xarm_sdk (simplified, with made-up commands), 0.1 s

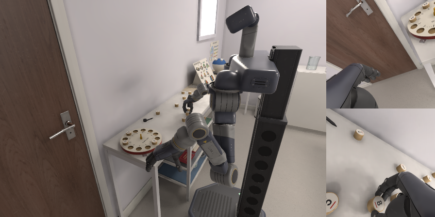R 380 -271 831, 0 0 -100, 91 -42 0, 25, tips 15 28 124, 24 68 125, 6 67 125, -10 40 65, -21 40 59. L 252 425 931, 0 0 -100, -98 -20 0, 96, tips 15 12 123, 21 -106 124, 4 -106 125, -13 -107 122, -28 -104 102. Base. Camera 15 900 1430, 40 -81 -42, -90 -43 -4
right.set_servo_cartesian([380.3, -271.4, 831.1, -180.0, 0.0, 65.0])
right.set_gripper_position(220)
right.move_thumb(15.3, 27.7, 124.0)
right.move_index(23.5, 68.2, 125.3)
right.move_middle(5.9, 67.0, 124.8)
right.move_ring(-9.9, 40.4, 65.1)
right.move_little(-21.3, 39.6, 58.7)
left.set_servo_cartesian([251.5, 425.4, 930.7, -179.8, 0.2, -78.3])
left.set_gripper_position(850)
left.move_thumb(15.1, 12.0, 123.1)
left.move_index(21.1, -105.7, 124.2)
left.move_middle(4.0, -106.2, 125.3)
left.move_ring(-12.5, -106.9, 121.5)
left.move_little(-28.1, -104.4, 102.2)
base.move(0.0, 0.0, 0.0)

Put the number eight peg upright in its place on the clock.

right.set_servo_cartesian([380.6, -269.6, 852.6, -180.0, 0.0, 65.0])
right.set_gripper_position(78)
right.move_thumb(18.3, 58.7, 111.0)
right.move_index(21.5, 50.2, 119.3)
right.move_middle(5.4, 51.9, 117.9)
right.move_ring(-9.9, 40.4, 62.1)
right.move_little(-20.3, 39.6, 55.6)
base.move(0.0, -0.1, 0.0)
